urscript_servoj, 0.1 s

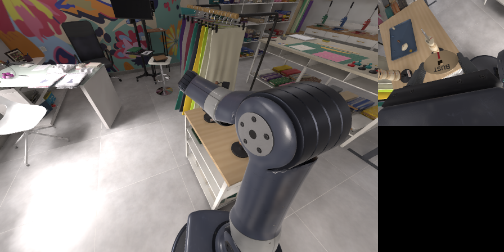R joints -27 22 80 136 -91 109, 479 43 1152, 16 -70 -70, -98 -22 0, 79. Torso joints 507. Base. Head 6 45. Camera 21 162 1534, 70 7 -71, 10 -100 0
servoj([-0.4752, 0.3882, 1.3981, 2.3793, -1.5958, 1.9026])
rq_move(73)
set_torso([0.507])
set_base([0.000, 0.000, 0.0000])
set_head([0.0984, 0.7936])

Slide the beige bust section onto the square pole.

rq_move(96)
set_base([0.018, 0.053, -0.1214])
